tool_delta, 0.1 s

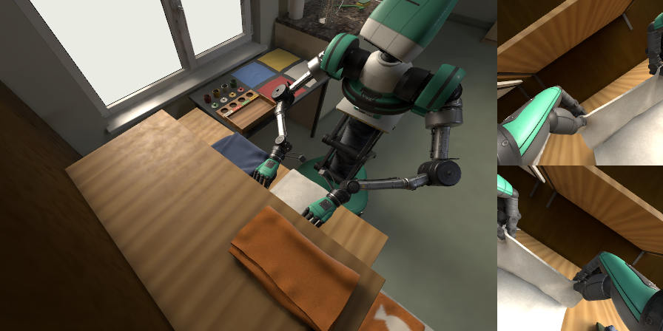R 16 825 451, -28 79 -54, -49 -60 -63, 0, tips 15 42 124, 22 52 126, 5 49 125, -12 47 122, -28 49 109. L 150 822 314, -53 79 -30, 62 61 50, 0, tips 15 -41 125, 22 -53 126, 6 -51 125, -13 -47 122, -28 -49 109. Base. Camera 949, -5 81 58, 100 6 0

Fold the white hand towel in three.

R502479497493499499500t507543472i496473486m500488493r500500500l500500500 L502522498508500501500t507455471i496528486m499513493r500500500l500500500 B500500500
